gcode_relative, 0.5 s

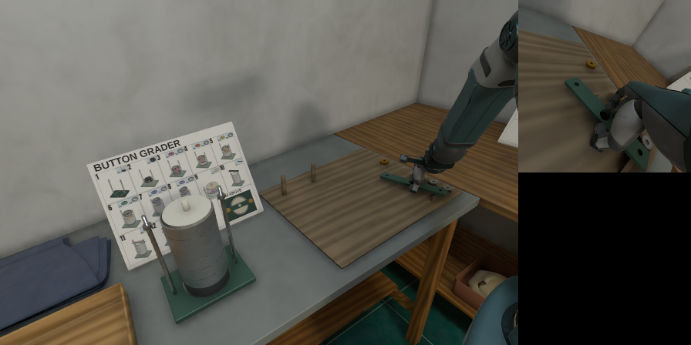R 398 -483 11, 19 6 -98, 30 -95 0, 18, tips 17 24 106, 17 70 107, 6 44 67. Base. Camera 177 376 586, 63 -58 -51, -72 -68 -11

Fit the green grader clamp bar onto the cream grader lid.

G91 G1 X2.7 Y0.0 Z0.5 A1.5 B-5.3 C-6.6 S21.9
M100 (thumb) -0.1 -1.1 -0.1
M100 (index) 0.0 1.7 1.0
M100 (middle) 0.0 0.0 3.5
